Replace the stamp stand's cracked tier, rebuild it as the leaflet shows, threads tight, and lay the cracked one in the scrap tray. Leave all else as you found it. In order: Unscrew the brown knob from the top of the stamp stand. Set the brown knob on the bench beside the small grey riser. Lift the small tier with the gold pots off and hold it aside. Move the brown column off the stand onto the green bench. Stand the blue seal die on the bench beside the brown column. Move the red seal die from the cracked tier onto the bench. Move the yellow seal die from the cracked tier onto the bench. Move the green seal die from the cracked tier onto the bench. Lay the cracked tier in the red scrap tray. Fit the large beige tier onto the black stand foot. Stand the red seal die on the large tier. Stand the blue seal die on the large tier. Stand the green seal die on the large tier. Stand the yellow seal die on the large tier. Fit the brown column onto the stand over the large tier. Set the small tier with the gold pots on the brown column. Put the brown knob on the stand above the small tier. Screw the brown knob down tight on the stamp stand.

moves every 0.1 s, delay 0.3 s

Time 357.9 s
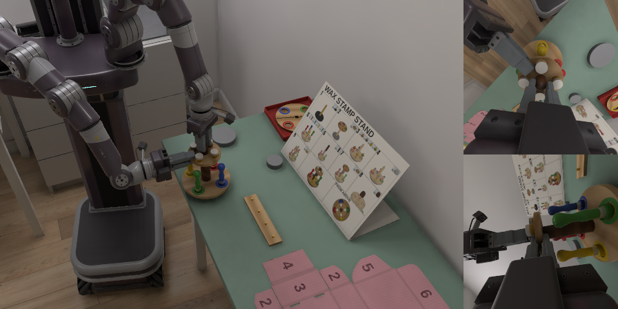C545 R470783529593500536500600501011e382728534 L479775532502600499552500585022e454656554

R496499500 L499493501
R492499499 L498489502500499499500
R485498496 L497483503500496499500
R478497494 L495478504500492500500
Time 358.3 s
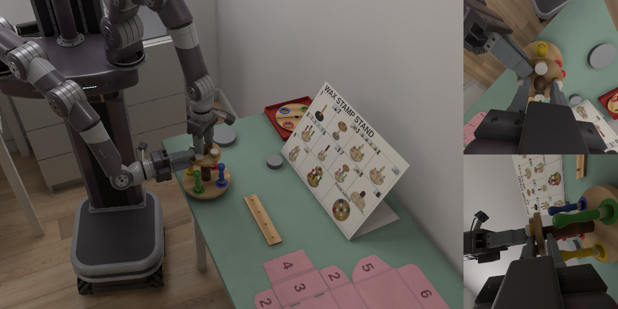C545 R470783529593500536500600501025e382728533 L478775532501600499552500585042e454656554

R470495491 L492474507500485500500
R464491488 L489471511500477500500
R462486487 L485471514500470500500
R463484488 L483472517500465500500
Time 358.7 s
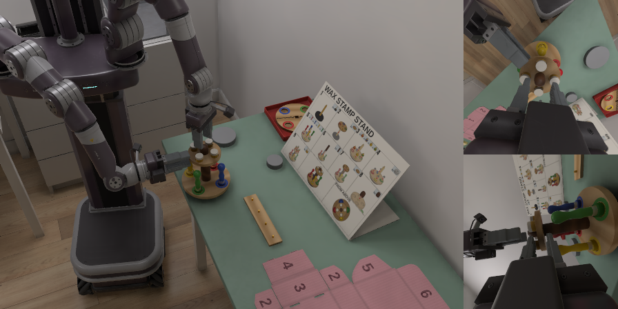C545 R464783527593500536500600501025e380725530 L478769533501600499547500588042e450651557

R471487491 L482473518500462500500
R481491495 L482473518500462501500
R491495498 L484476515500466501500
L487480513501471501500
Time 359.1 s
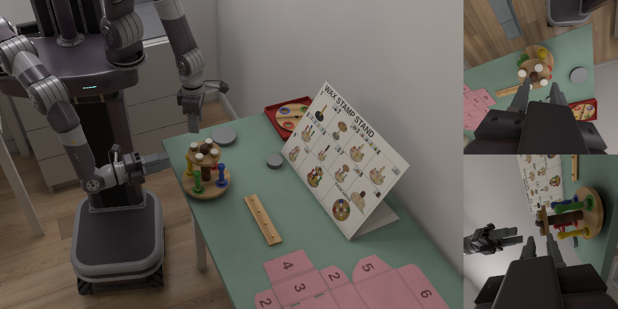C545 R449778521593499536500600502025e374715522 L472756538502600499506501600042e442642566

R499499501 L490486510501480501500
L494491506500488500500
L496495504500494500500
hold
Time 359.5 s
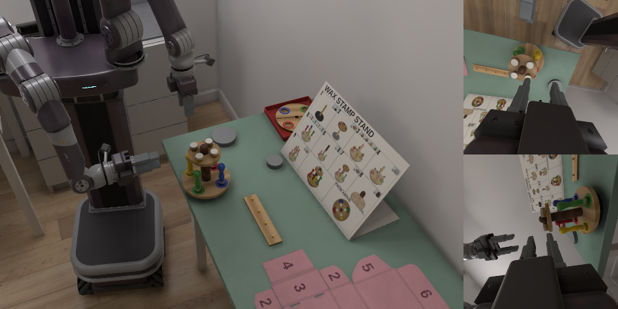C545 R444776519593499536500600502025e371712520 L465746544501600499457501590042e432635575

hold
hold
hold
hold
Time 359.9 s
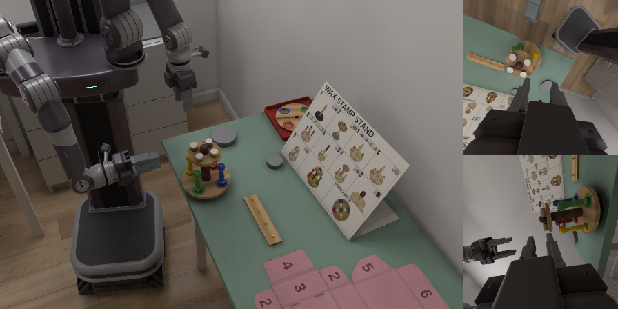C545 R444776519593499536500600502025e371712520 L464744546501600499447501585042e430634578

hold
hold
hold
hold
